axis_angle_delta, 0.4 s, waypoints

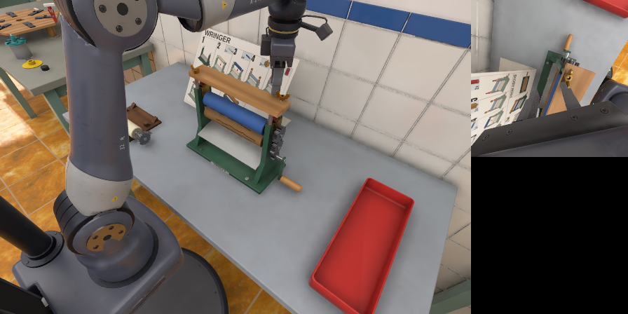R 536 -84 289, 1 0 -100, -82 -57 -1, 44. Camera 42 -352 607, 54 42 -73, 63 -77 2

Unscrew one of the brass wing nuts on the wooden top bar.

position: -2.2 -2.0 0.0; rotation: 0.00 0.08 -1.00 4.1; gripper: 4.4
